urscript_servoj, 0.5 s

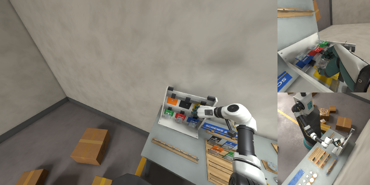R joints 44 14 60 -130 81 56, 647 -164 224, 66 0 -75, -20 96 -18, 41, tips 14 17 124, 21 68 125, 4 77 126, -13 72 122, -28 70 110. Torso joints 439. Base. Camera 72 34 751, 72 35 -60, 43 -90 0
servoj([0.7644, 0.2483, 1.0487, -2.2710, 1.4210, 0.9756])
rq_move(147)
set_thumb([0.014, 0.017, 0.124])
set_index([0.021, 0.068, 0.125])
set_middle([0.004, 0.077, 0.126])
set_ring([-0.013, 0.072, 0.122])
set_little([-0.028, 0.070, 0.110])
set_torso([0.439])
set_base([0.000, 0.000, 0.0000])

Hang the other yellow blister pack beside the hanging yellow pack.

servoj([0.7618, 0.2480, 1.0509, -2.2710, 1.4204, 0.9759])
rq_move(102)
set_thumb([0.015, 0.009, 0.124])
set_index([0.021, 0.080, 0.126])
set_middle([0.004, 0.084, 0.125])
set_ring([-0.013, 0.084, 0.122])
set_little([-0.028, 0.083, 0.110])
set_base([0.000, 0.000, -0.0001])
